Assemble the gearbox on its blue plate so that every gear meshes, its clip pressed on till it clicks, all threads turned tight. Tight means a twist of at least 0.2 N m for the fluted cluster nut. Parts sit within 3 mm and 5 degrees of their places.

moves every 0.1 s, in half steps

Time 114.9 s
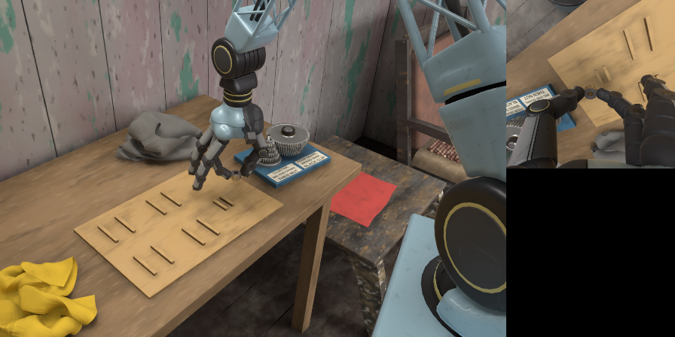C535 R498658478500600500405500468020t500477675i530596676m500520677r470595676e542495426

R516484534500462500500
R516484534500464500500
R516484534500464500500
R516484534500462500500
R519484535500462500500
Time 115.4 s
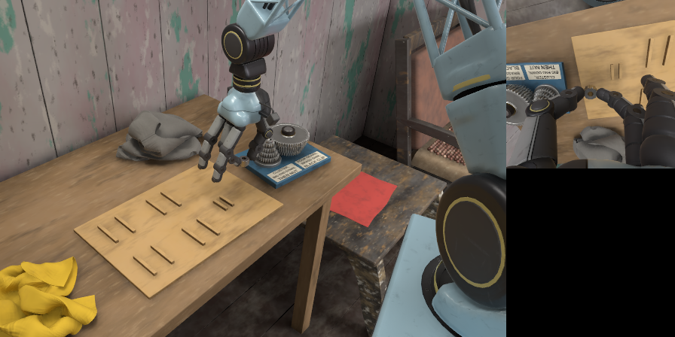C535 R502654487500600500422500437020t500477675i530596676m500520677r470595676e551496431

R517486536500462500500
R518488533500464500500
R516488534501464502500
R516488534498462501500
R518486538500462500500
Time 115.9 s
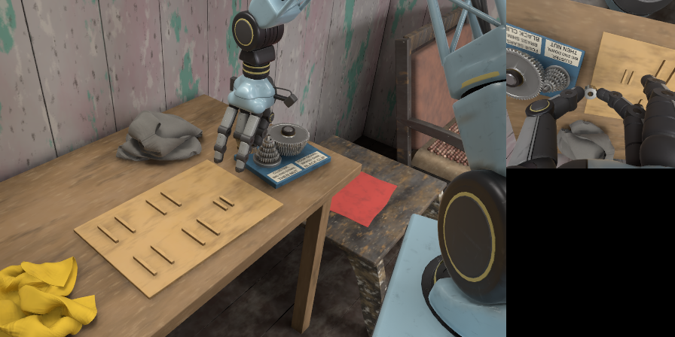C535 R507650496500600500449500414020t500477675i530596676m500520677r470595676e560499436

R517488536500462500500
R516488534501462502500
R518490533500464500500
R517490536500464500500
R515492531500462500500
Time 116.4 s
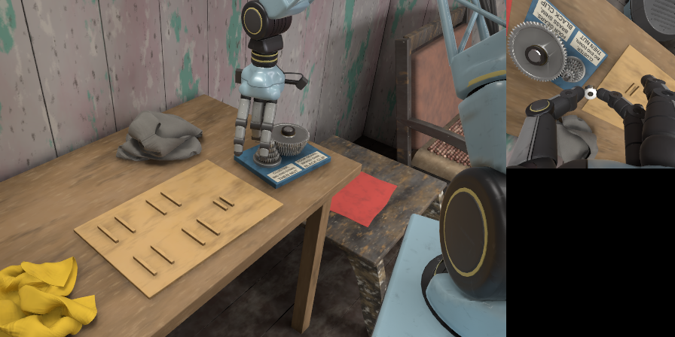C535 R512648506500600500481500402020t500477675i530596676m500520677r470595676e569502440

R516494530500462500500
R513496527500462500500
R512496526501464502500
R511498519501464502500
R511498519500462500500
